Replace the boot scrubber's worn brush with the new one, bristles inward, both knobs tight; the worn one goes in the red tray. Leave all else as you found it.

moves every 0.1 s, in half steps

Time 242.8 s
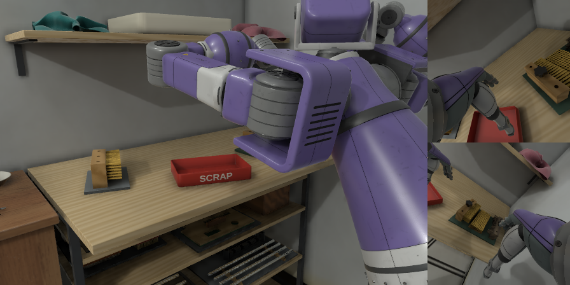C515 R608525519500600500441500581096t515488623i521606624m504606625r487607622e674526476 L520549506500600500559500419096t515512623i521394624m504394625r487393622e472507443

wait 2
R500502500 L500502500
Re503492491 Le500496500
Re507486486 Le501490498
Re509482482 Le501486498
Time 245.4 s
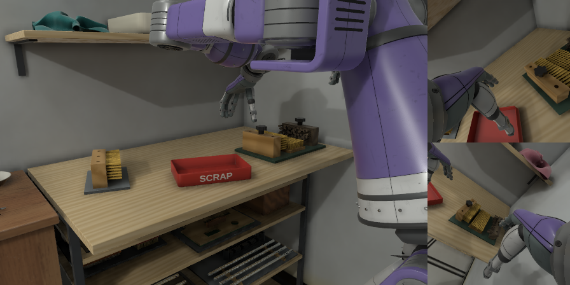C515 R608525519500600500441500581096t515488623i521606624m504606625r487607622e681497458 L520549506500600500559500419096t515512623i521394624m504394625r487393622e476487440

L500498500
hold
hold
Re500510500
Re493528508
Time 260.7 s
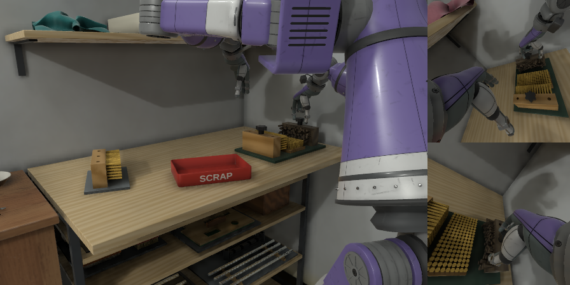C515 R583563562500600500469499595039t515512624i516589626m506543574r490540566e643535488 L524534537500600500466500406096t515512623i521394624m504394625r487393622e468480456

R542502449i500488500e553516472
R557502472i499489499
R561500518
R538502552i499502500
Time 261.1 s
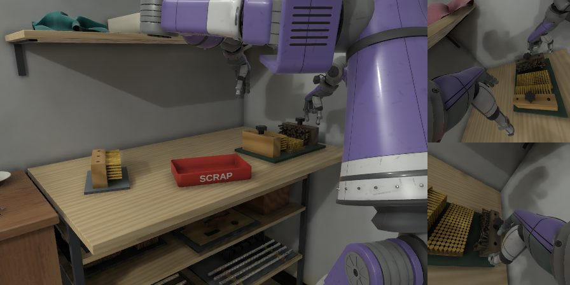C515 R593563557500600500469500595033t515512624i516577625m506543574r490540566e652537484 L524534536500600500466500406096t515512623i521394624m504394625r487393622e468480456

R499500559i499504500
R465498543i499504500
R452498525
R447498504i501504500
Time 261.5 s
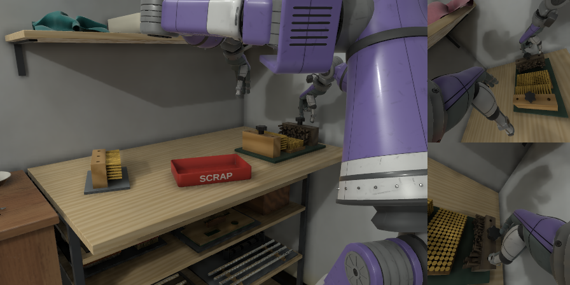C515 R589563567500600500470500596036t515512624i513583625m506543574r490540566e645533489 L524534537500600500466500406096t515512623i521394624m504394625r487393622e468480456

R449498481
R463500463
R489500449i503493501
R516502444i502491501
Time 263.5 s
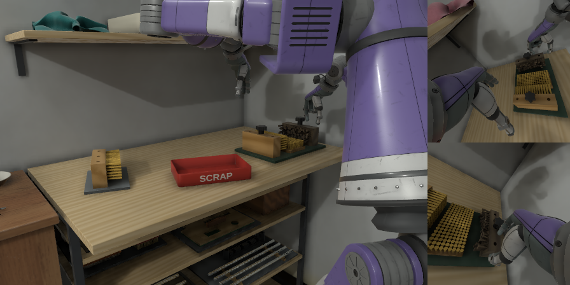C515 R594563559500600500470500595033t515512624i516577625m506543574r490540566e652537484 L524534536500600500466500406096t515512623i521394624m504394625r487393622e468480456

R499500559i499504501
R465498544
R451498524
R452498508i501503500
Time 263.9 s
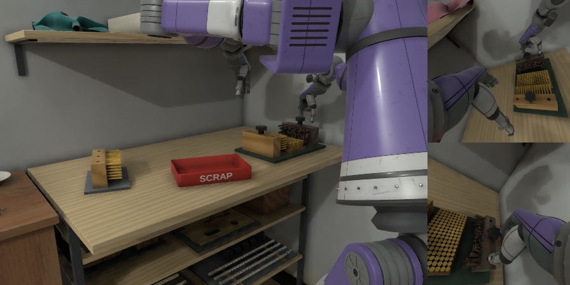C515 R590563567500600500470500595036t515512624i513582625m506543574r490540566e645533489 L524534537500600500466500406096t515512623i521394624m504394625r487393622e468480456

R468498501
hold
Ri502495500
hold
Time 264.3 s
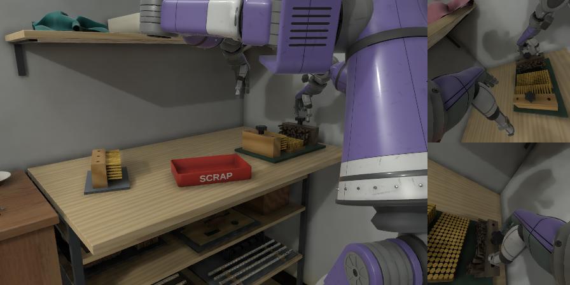C515 R587563568500600500470500595037t515512624i514585625m506543574r490540566e642532490 L524534536500600500466500406096t515512623i521394624m504394625r487393622e468480456

R491500490i502494500
R479500477i502494500
R474500461i502492500
R491500450
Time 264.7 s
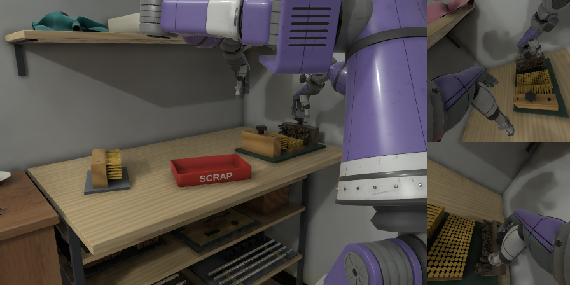C515 R583562564500600500470500595038t515512624i516587625m506543574r490540566e642534489 L524534537500600500466500406096t515512623i521394624m504394625r487393622e468480456

R517502447i500489499
R542502449i499490499
R555502473i499493499
R555500518i499500500
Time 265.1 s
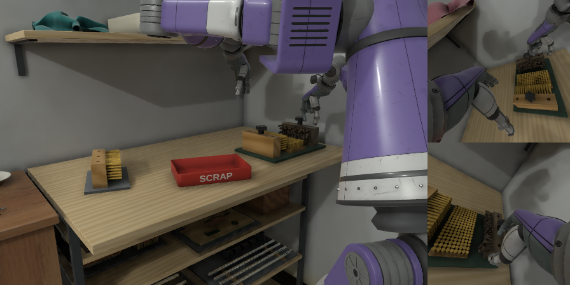C515 R591563556500600501469499595032t515512624i516575625m506543574r490540566e650538483 L524534536500600500466500406096t515512623i521394624m504394625r487393622e468480456

R538500552i499505501
R500500558
R467500543i499504500
R452498527i500503500
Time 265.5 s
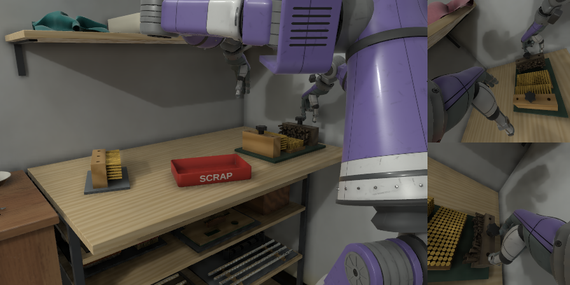C515 R592563567500600500470500595034t515512624i514580625m506543574r490540566e647534488 L524534537500600500466500406096t515512623i521394624m504394625r487393622e468480456

R447498504i501503500e467490514
R447498481
R463500463
R491502450i502493500
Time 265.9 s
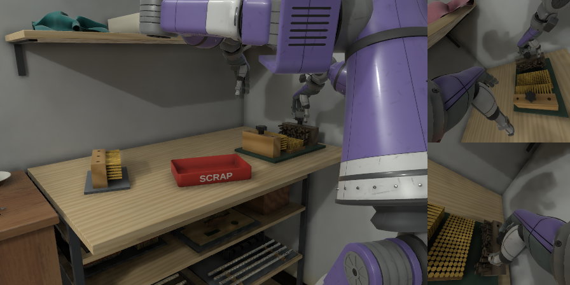C515 R583562564500600500470500595039t515512624i515588625m506543574r490540566e642533489 L524534537500600500466500406096t515512623i521394624m504394625r487393622e468480456

R517502447i502491500
R542502449i501489500
R557502472i499490500
R559500519i499495500
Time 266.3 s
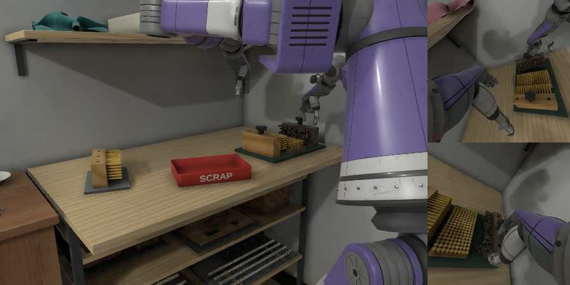C515 R590562555500600501469499595034t515512624i517579625m506543574r490540566e650537484 L524534536500600500466500406096t515512623i521394624m504394625r487393622e468480456

R541500551i499501500
R498500557i499504500
R465500543
R450498526
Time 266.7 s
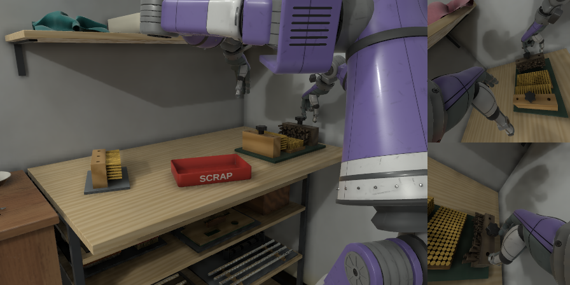C515 R592563567500600500470500595034t515512624i514580625m506543574r490540566e647533488 L524534536500600500466500406096t515512623i521394624m504394625r487393622e468480456

R447498506i501504500
R447500481
R463500461i502496501
R489500449i502493501
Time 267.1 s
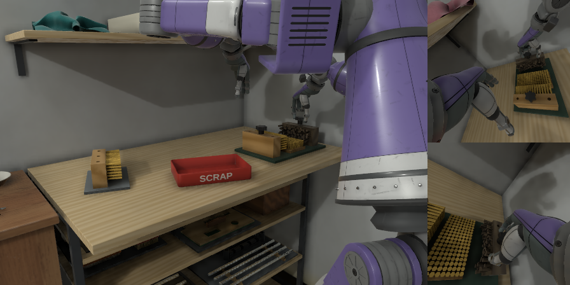C515 R583562563500600500469500595037t515512624i515586625m506543574r490540566e642534489 L524534536500600500466500406096t515512623i521394624m504394625r487393622e468480456

R519500447i501492501
R543502454i500494500
R554502475e554506481
R555502518i499500500
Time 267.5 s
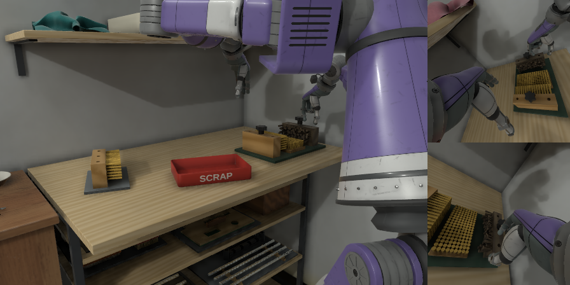C515 R590562555500600501470499595034t515512624i516579626m506543574r490540566e651537484 L524534536500600500466500406096t515512623i521394624m504394625r487393622e468480456

R538500552i499502500
R499498559
R465500544
R452500527
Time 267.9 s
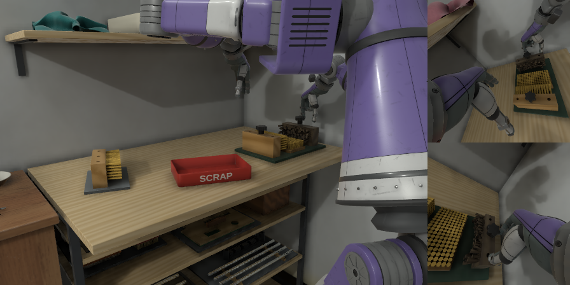C515 R591562567500600500470500595035t515512624i514582626m506543574r490540566e647533488 L524534537500600500466500406096t515512623i521394624m504394625r487393622e468480456

R453500517i501501500
R466502517
R484502520i502497500
R495500513i500499500
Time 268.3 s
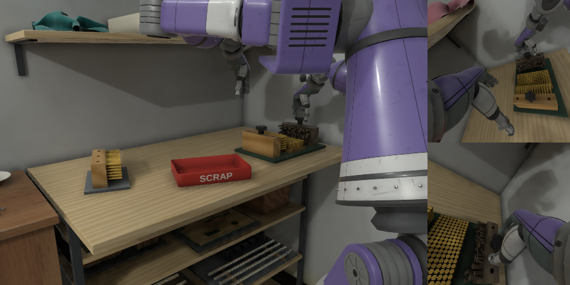C515 R585563570500600500470500595035t515512624i516582626m506543574r490540566e640531491 L524534536500600500466500406096t515512623i521394624m504394625r487393622e468480456

hold
hold
R500502500500534500500t500501500i500498500 Lt500499500i500501500m500502500r500502500
R500504500500568500500t500507500i500493500 Lt500496501i500505501m500505500r500505500
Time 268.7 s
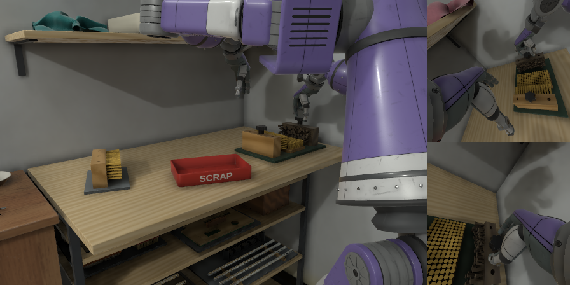C515 R585563571500600500485500599034t515513624i515581626m506543574r490540566e639531491 L524534536500600500466500406096t515511623i521395624m504395625r488394622e468480456

R498504499500580500500t500512500i500488500 Li500505501r500505500
R500500500501570498500t500511500i500488500 Lt500494501i500505501m500505500r500505500
R500498500501546498500t500510500i500489500 Lt500495501m500501500r500504500
Rt500499500i500498500 Lt500489502i500506501m500502500
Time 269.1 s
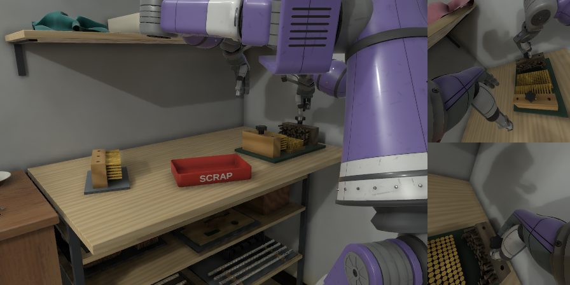C515 R585563571500600500525500597019t515523625i515570626m506543574r490540566e629531492 L524534536500600500466500406090t515505625i521401626m504399625r488401622e468480456

Rt500505499i501492498m500500499r500500499 Lt500498500i500501500r500501500
Rt501513496i502484495m500500497r500500497 Lt500493501i500504501m500503500
R498496499t501518495i503480494 Lt500504499i500498499m500501500
R498490499m500500497r500500497 L502500501m500501500
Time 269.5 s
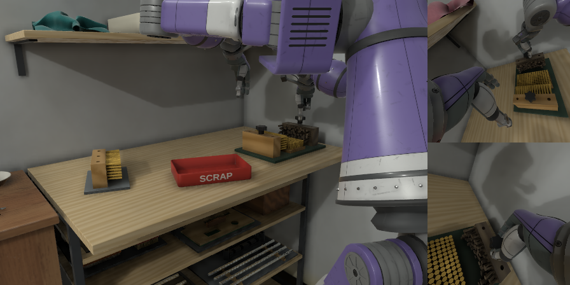C515 R585562571501600500525500597018t515523624i515569625m506543571r490540563e628531492 L524534537500600500466500406084t515501625i521404626m504402625r488401622e468480456

R501478498t501520495i503479494m500500497r500500497 L509504503500502500500
R503468497m500500497 L522510510500506500500i500499500
R510466484m500500497r500500497e520494503 L541518521500512500500
R521468467t502520495m500500497r500501497 L559526532500516500500
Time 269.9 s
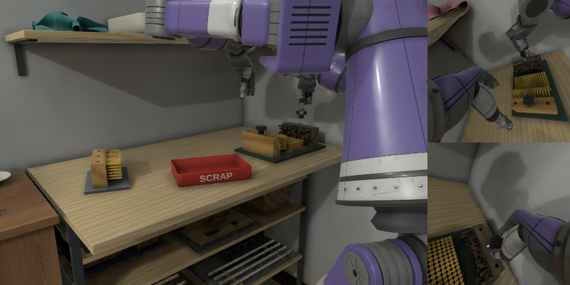C515 R586556568501600500525500597018t515523624i515568625m507543568r490540560e630530493 L530537540500600500460500408088t515504624i521402625m504402625r488401622e470481460

R538476444500498500500 L577536539500520500500
R550484421m500500497r500501497 L592542546500524500500
R561494403497498501500 L597544548500524500500e571518573
R568496395497498501500 L599544549502526501500e577520569
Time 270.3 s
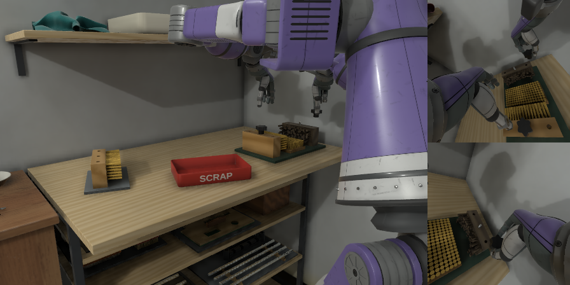C515 R597553552500600501524499597018t515523624i515568625m507543565r490541557e643537486 L549545549500600499446499416088t515504624i521402625m504402625r488401622e482485474

R569498393498496499500t503520495m500501498r500501499 L597542550502526501500e584526563
R567498393 L597544550503526499500e589536558
R562496401498498499500 L597542550503524499500e598538553
R554498417498498499500 L594542547500524500500e603542544
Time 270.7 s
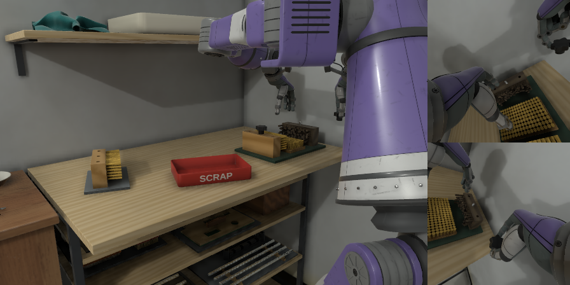C515 R610552531500600501522499598018t516523624i515568625m507544563r490542556e659543474 L569554560500600500431500428088t515504624i521402625m504402625r488401622e501491487

R538500442 L584534544500522500500
R525502462 L570530536502518501500
R511500483 L548520526503512499500
R503500492 L530514517503508499500
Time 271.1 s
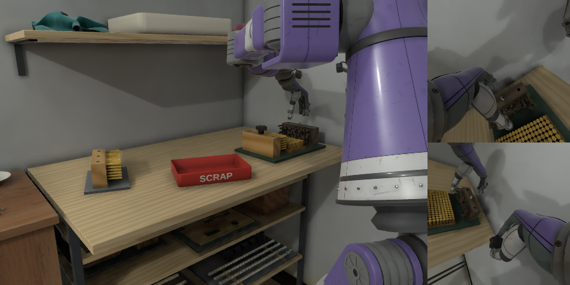C515 R615552524500600501521499598018t516523624i515568625m507544563r490542556e666544468 L582560567500600499423500437088t515504624i521402625m504402625r488401622e520499493

L514506509
hold
L500500500500500500500
hold
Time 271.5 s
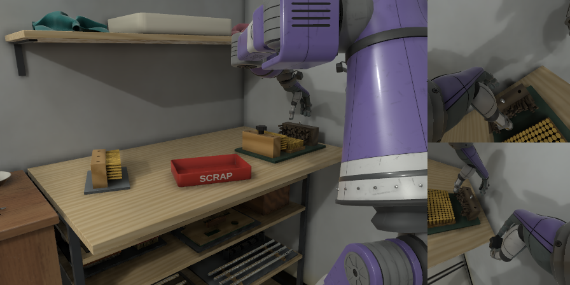C515 R615552524500600500521500598018t516523624i515568625m507544563r490542556e666544468 L583560567500600500422500438088t515504624i521402625m504402625r488401622e523500493

hold
L497506501
L497516501
L497532501
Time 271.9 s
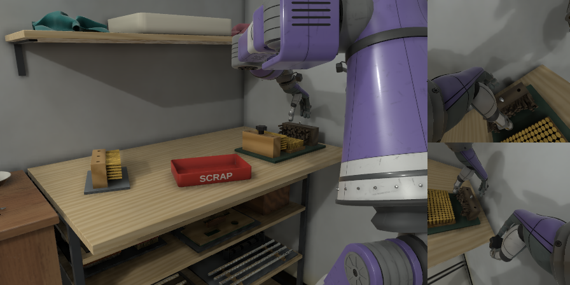C515 R615552524500600500521500598018t516523624i515568625m507544563r490542556e666544468 L583563568500600500422500438088t515504624i521402625m504402625r488401622e524501493

L497544501
L498550499
L498548499
L500538500
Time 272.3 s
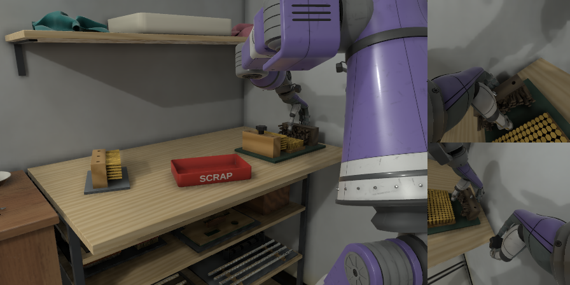C515 R615552524500600500521500598018t516523624i515568625m507544563r490542556e666544468 L583573568500600500422500438088t515504624i521402625m504402625r488401622e527507492

L502524501
L500512500
hold
hold
hold
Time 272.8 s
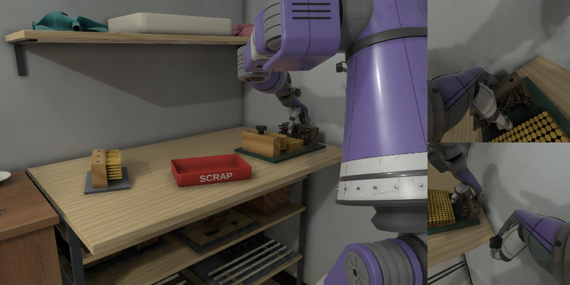C515 R615552524500600500521500598018t516523624i515568625m507544563r490542556e666544468 L583575568500600500422500438088t515504624i521402625m504402625r488401622e528509492

Lt500495500i500505500m500506500r500506500
Lt500489500i500511500m500511500r500511500
Lt500488500i500511500m500512500r500512500
Lt500489500i500511500m500512500r500512500
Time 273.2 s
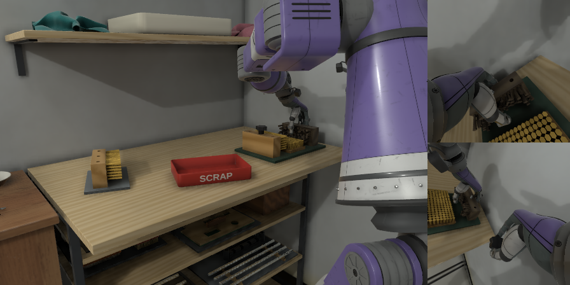C515 R615552524500600500521500598018t516523624i515568625m507544563r490542556e666544468 L583575568500600500422500438067t515494625i521412625m504412625r488412622e528509492

Lt500489500i500511500m500512500r500512500
L500500500t500495500i500499500m500499500r500499500
Lt500488500i500505500m500502500r500501500
Lt501473496i500512499m500505498r500503500
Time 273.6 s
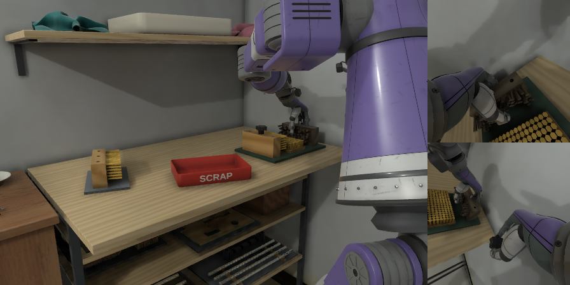C515 R615552524500600500521500598018t516523624i515568625m507544563r490542556e666544468 L583575568500600500422500438063t516491625i521413626m504413626r487414622e528509492

Lt502464493i499521498m500512498
Lr500506500
L500496500t502465492i499523497m500514498
L500486500i500523497
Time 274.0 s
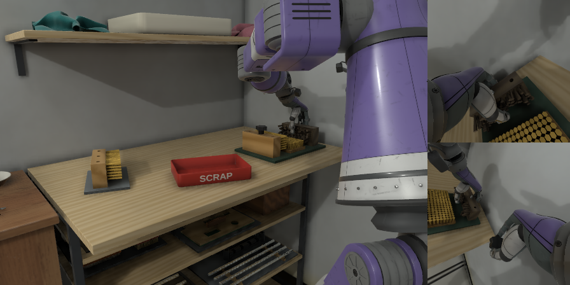C515 R615552524500600500521500598018t516523624i515568625m507544563r490542556e666544468 L583575568500600500422500438060t516489625i520414625m504414625r487414622e528509492

L500470500e488476504
L499450502t501464492r501506499
L500434500
L500422500
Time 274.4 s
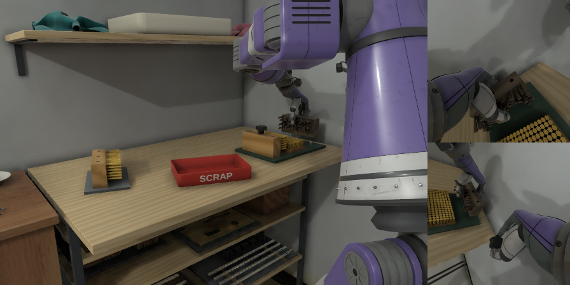C515 R615552524500600500521500598018t516523624i515568625m507544563r490542556e666544468 L583566568500600500422500438060t516490625i521415625m504415625r488415622e525503493

L500422500
L500428500
L494442493500498500500
L486452486500494500500e465462498
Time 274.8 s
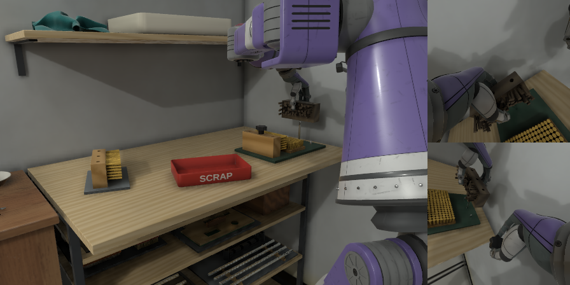C515 R615552524500600500521500598018t516523624i515568625m507544563r490542556e666544468 L582550567500600500423500437060t516490625i521415625m504415625r488415621e521495493

L468468471500488500500e438462488
L447480453500480500500e411464476
L428490435500472500500e394464463
L416496420498468499500e388464450
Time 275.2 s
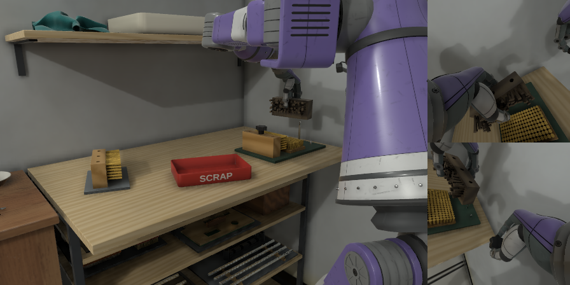C515 R615552524500600500521500598018t516523624i515568625m507544563r490542556e666544468 L570547556500600501434500425060t516490625i521415625m504415625r488415621e504488488

L410498414498466499500
L409502411498464499500
L408498413498464499500
L408500413498466499500t499464491
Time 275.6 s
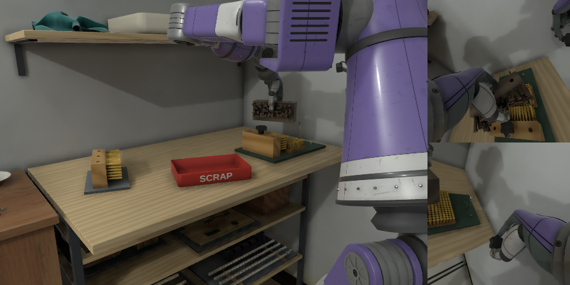C515 R615552524500600500521500598018t516523624i515568625m507544563r490542556e666544468 L551547538500600501455501411060t516490625i521415625m504415625r488415621e482484474

L408502415497466501500e422500416
L406502412497464501500e429502410
L406500412499464502500e437504404
L408502415497464501500e442506398
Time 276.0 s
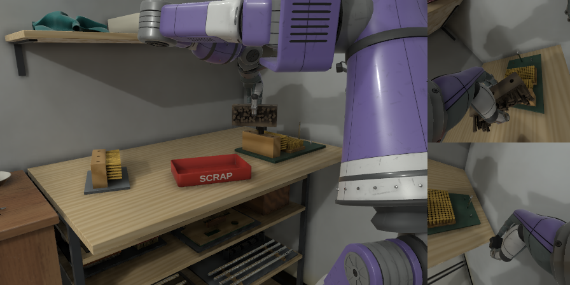C515 R615552524500600500521500598018t516523624i515568625m507544563r490542556e666544468 L532547520500600501479501402060t514490624i521415625m504415625r488415621e467485455

L408504415497464501500
L411508418497466501500
L419516425499470502500
L423526431499472502500
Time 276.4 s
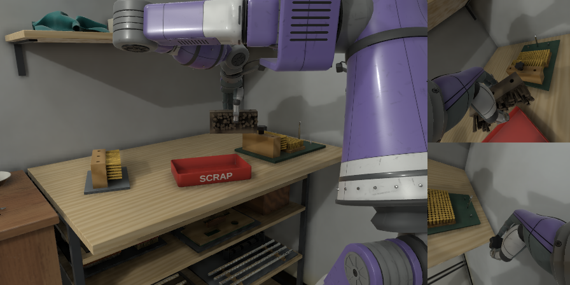C515 R615552524500600500521500598018t516523624i515568625m507544563r490542556e666544468 L514550503500600501503501400060t514490624i521415625m504415625r488415621e458488432

L432534437498474499500
L438540443498476499500
L443542447499478502500t502463492i500521497m501512498
L453538455499482502500
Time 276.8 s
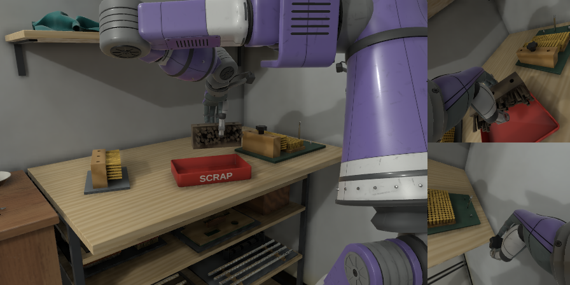C515 R615552524500600500521500598018t516523624i515568625m507544563r490542556e666544468 L502557493500600501518500402060t514490624i521415625m504415625r488415621e457490414

L462530465497484501500
L475520476498490499500
L486510486500494500500
hold
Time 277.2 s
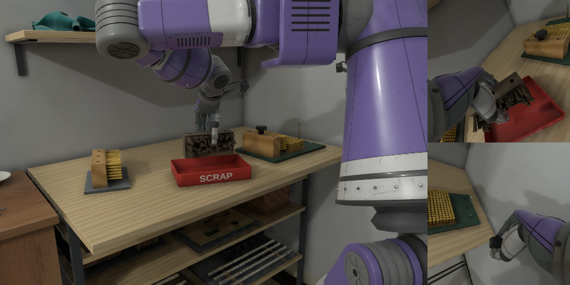C515 R615552524500600500521500598018t516523624i515568625m507544563r490542556e666544468 L496562487500600500526500404060t515490624i521416625m504415625r488415621e457490407

hold
hold
L499506502
L499516504
L499532504
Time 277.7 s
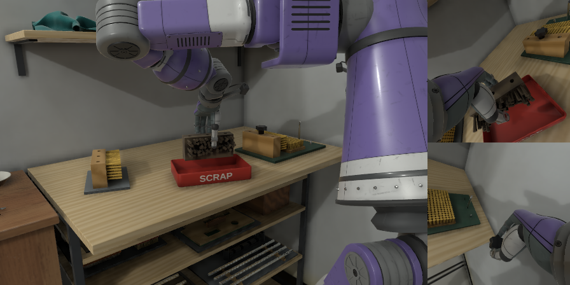C515 R615552524500600500521500598018t516523624i515568625m507544563r490542556e666544468 L496565487500600500526500403060t515490624i521416625m504415625r488415621e457490408

L499544502499502497500
L499550502
L500548500t503463492
L500538500
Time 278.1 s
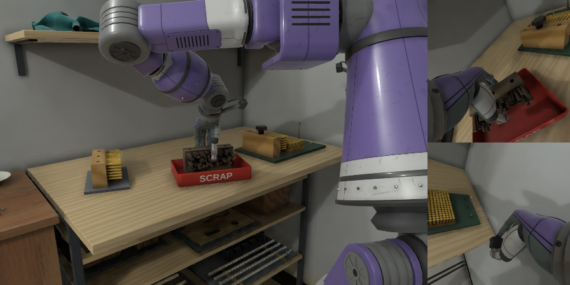C515 R615552524500600500521500598018t516523624i515568625m507544563r490542556e666544468 L496575488501600499525499403060t515490624i521416625m504415625r488415621e457492413

L500522500
L500510500
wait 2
Lt501471496i499516499m500509499r500504500
Lt500490500i500505500m500503500r500501500
L500500500t500501500i500499500m500499500r500499500
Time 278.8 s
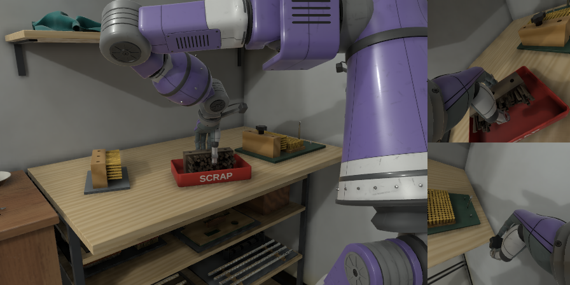C515 R615552524500600500521500598018t516523624i515568625m507544563r490542556e666544468 L496577488501600500525500403061t516491625i521415625m504415625r488415621e457492415

L500498500t500501500i500499500r500498500
L501490498t500501500i500498500m500498500r500498500
L501480498t500501500i500498500m500498500r500497500
L500466500t500506499i500494500m500494500r500495500
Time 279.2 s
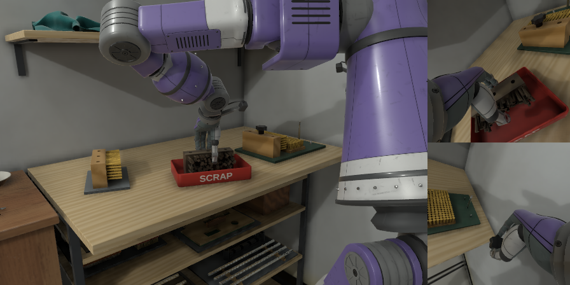C515 R615552524500600500521500598018t516523624i515568625m507544563r490542556e666544468 L496575488501600500525499403066t515493625i521413625m504413625r488413621e457492414

L496452500500496500500t500510499i500490500m500489500r500490500
L481446499500488500500t500514500i500489501m500485500r500486500
L463450497500478500500t500512500i500488499m500487500r500490500
Re498500499 L438464494500464500500i500494499m500493500r500493500e504500459
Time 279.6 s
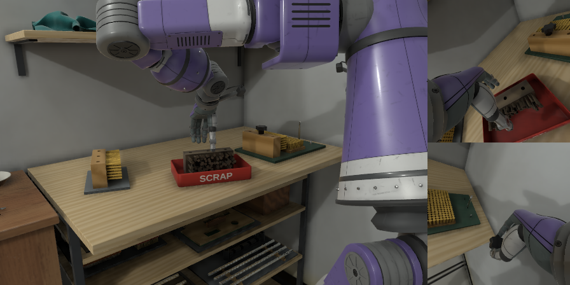C515 R615552524500600500521500598018t516523624i515568625m507544563r490542556e666544468 L492565487501600500533500406094t515508624i521399626m504398626r488399622e457490407

L415480492499450502500m500499500e504504465
L393492490499438502500
L381500488497430501500i500497499
L378502489500428500500
